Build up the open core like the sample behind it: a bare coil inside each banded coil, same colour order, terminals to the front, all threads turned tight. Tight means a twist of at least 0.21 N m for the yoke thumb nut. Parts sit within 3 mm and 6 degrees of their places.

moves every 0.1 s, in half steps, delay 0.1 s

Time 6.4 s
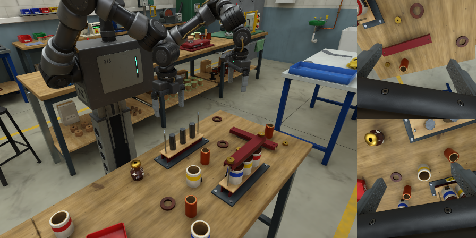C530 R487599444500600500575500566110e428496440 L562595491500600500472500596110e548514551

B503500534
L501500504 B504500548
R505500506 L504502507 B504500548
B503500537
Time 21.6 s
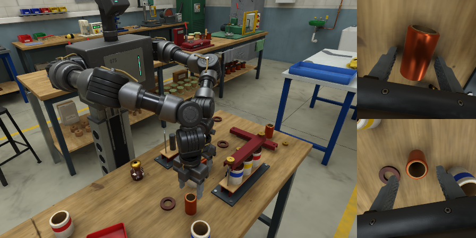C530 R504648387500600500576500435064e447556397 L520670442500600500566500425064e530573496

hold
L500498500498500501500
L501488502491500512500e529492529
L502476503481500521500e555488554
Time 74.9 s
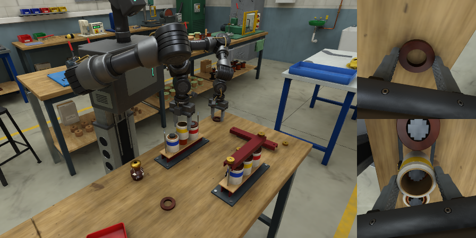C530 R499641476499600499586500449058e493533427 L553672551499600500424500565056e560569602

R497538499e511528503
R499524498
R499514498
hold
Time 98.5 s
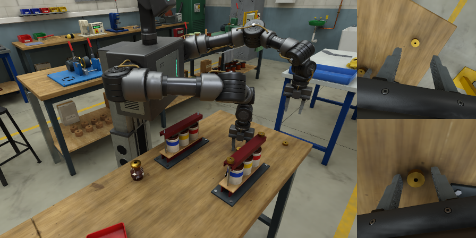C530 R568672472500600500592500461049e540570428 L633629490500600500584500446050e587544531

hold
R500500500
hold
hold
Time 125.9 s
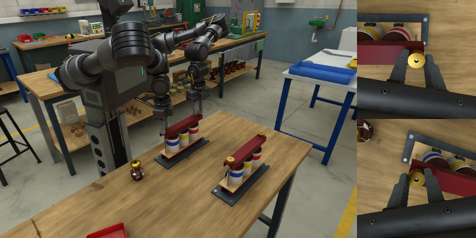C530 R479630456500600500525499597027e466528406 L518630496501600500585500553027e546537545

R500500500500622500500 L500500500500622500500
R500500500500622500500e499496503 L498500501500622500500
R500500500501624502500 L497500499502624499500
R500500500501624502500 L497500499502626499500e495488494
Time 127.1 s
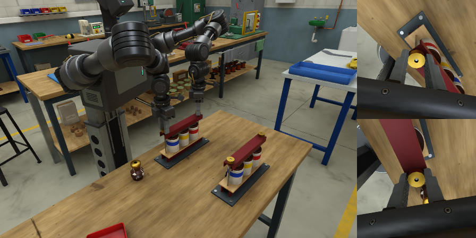C530 R479631456500600500562500421027e466528406 L519631496500600499491499400027e544533544

R498500501500624500500e500498500 L498500501502624499500e496490495
R498500501501624502500 L498500501502622499500
R498500501501624502500 L498500501502622499500
R498500501501624502500e499498498 L498500501502624499500e493490494
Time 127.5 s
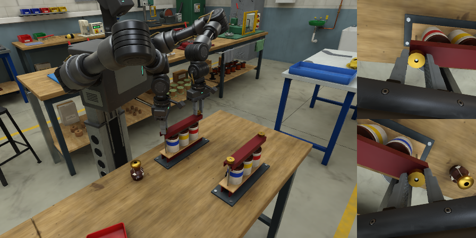C530 R479631456500600500484500401027e466528406 L519631496500600499421500439027e543531544

R498500501500624500500 L498500501502624499500
R498500501500624500500 L499500503501624497500
R498500501500624500500e500500500 L499500503501624497500e496490495
R498500501500624500500 L499500503501624497500
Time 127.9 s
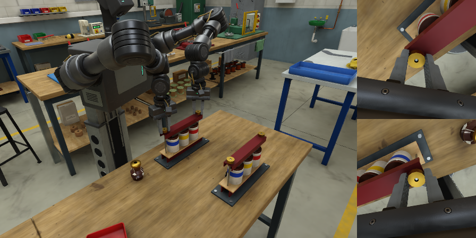C530 R479631456500600500411500454027e466528406 L518631496500600499404500527027e543530543

R498500501501624502500e498496501 L499500503501624497500
R500500500501624502500 L499500503501624497500
R500500500501624502500 L498500501502626499500e496490497
R500500500500626500500 L498500501502626499500
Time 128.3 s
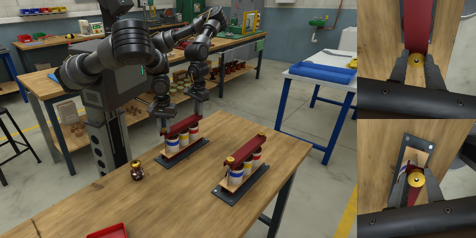C530 R479631456500600500406500533027e466527406 L518631496500600499453501588027e542528543

R500500500500624500500e500498500 L500500500502624499500e494488496
R500500500501618502500 L500500500502616499500
R500500500501578502500 L500500500500578500500
L500500500500536500500
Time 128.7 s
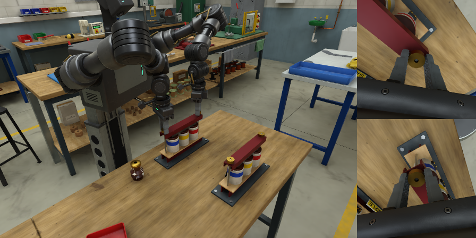C530 R479631456500600500459500591027e466527406 L518631496500600499533501594027e541527542

R500500500502508499500
hold
hold
hold
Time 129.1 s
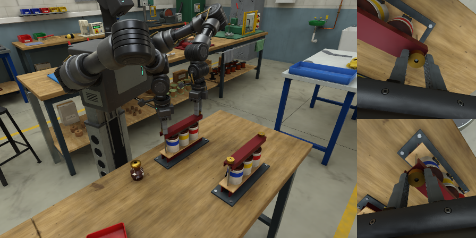C530 R479631456500600500474500597027e466528406 L518631496500600499547501588027e541527543

R500500500500500500510 L500500500500500500510
R500500500500500500508 L500500500500500500508
hold
hold
R498500501500474500500 L498500501500474500500
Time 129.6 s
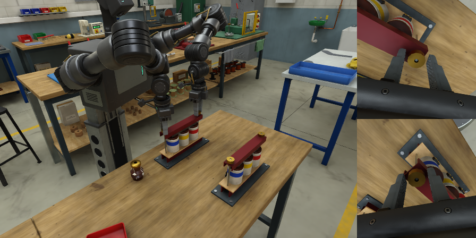C530 R479631456500600500474500597035e466527406 L518631496500600499547501588035e541527543

R498500501500430500500e500498500 L498500501500430500500e499500498
R500500500500394500500 L500500500500394500500
R500500500500378500500 L500500500500378500500
R500500500500376500500e500500500 L500500500500376500500
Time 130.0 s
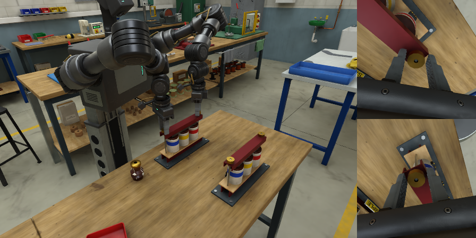C530 R479631456500600500441500581035e466527406 L518631496501600499512500599035e541527542

R500500500500376500500 L500500500498376501500
R501500502499376498500 L500500500498376501500e504504503
R501500502499374498500 L500500500498374501500
R500500500500376500500e500498500 L500500500500376500500
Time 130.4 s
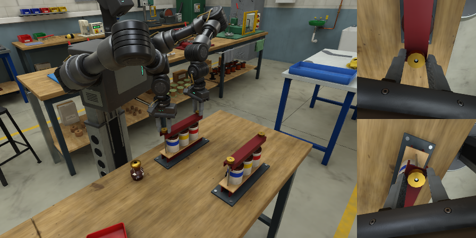C530 R479631456500600500401500511035e466528406 L518631496500600499435501576035e542529543

R500500500500376500500 L500500500500376500500
R500500500500376500500 L500500500500376500500
R498500501499376498500e499500498 L500500500498376501500e504504503
R500500500500376500500 L500500500498376501500
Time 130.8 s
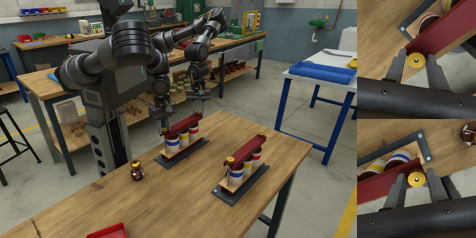C530 R479631456500600500424500435035e467528406 L518631496501600500400501505035e543531543

R500498500500376500500e497496499 L499498503498376501500
R500500500500376500500 L498498501500376500500
R500500500501376497500 L500500500501376502500
R500500500502376499500e499500498 L499500498501376502500e504506498
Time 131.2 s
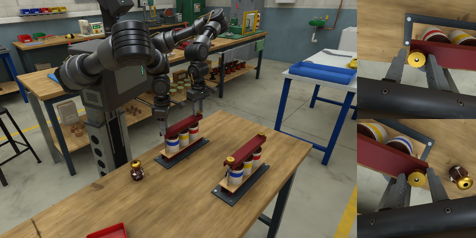C530 R479631456500600500496500400035e466528406 L518631496501600499429500430035e543532544

R500500500500376500500 L500500500498374501500
R500500500499374498500 L500500500500374500500
R498500501499374498500 L499500503500376500500e503506501
R500498500500376500500 L500500500500376500500
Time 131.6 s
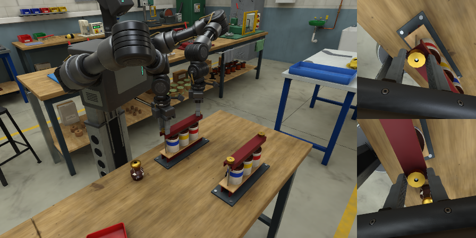C530 R479631456500600501563500422035e467528406 L518631496500600499493499400035e544533544

R500500500500376500500e499498503 L499500498500376500500
R500500500500376500500 L499500498498376501500
R500500500499376498500 L500500500498376501500e501502502
R498498501500376500500 L499500503498376501500
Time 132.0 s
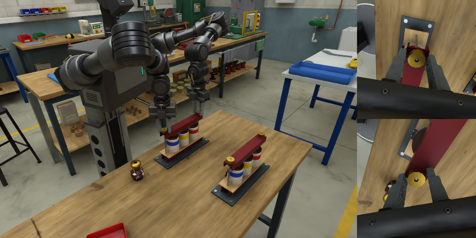C530 R479631456500600501600500503035e466528406 L518631496501600500575499434035e545535544

R498500501500378500500e500498500 L500500500500378500500
R500500500500376500500 L500500500501376502500
R502500499499374498500 L499500498500374500500
R500500500500400500500 L500500500498400501500
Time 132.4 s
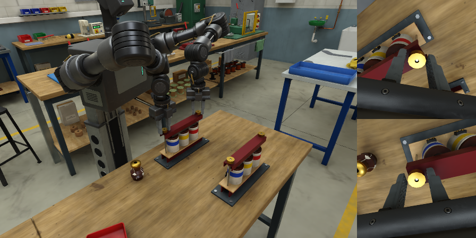C530 R479631456500600500565500576035e466528406 L518631496501600500599499511035e545536544

R500500500500444500500 L498500501498444501500
hold
hold
R498500501500502500478 L500500500500502500478
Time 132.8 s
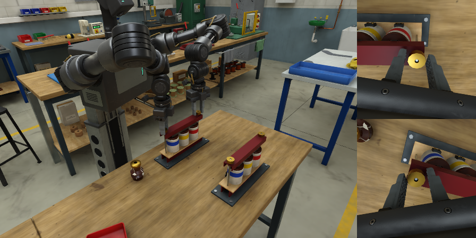C530 R479631457500600501525499597035e467529405 L518631496500600499585500553035e546537545

hold
R500500500
hold
L500500500500500500500
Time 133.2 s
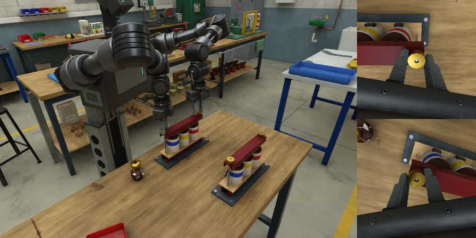C530 R479631456500600500526500597027e467529405 L518631496500600499585500553027e546537545

hold
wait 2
R500500500500546500500e499494503 L500500500500546500500e496490495
R500500500500592500500 L500500500502592499500
R500500500500620500500 L500500500502620499500
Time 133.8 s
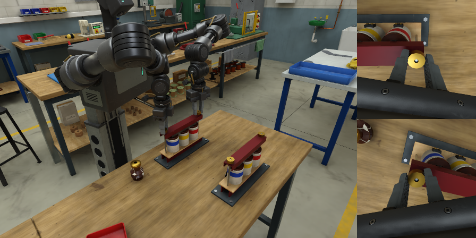C530 R479631456500600500527500596027e467529405 L518631496501600499586500552027e546537545

R500500500500622500500e499498498 L500500500502622499500
R500500500500624500500 L498500501501624497500
R500500500501624502500 L497500499501624497500e495490494
R500500500501626502500 L497500499501626497500
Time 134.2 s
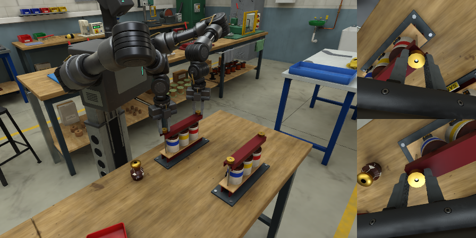C530 R479631457500600500591500542027e467529406 L519631496500600499595500469027e545536545

R500500500500624500500e498496501 L497500499502624499500e496486495
R500500500500624500500 L497500499500624500500
R500500500500624500500 L497500499500624500500
R500500500501626502500e500496500 L498500501502626499500e496490497
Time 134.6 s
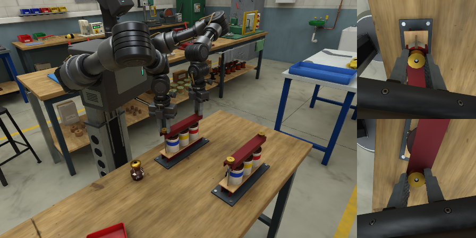C530 R479631457500600500596500471027e466528406 L519631496500600499551499414027e544534544

R500500500501622502500 L498500501502624499500
R498500501501624502500 L498500501501624497500
R498500501501624502500e499500498 L498500501502624499500e496490495
R498500501501624502500 L498500501502624499500
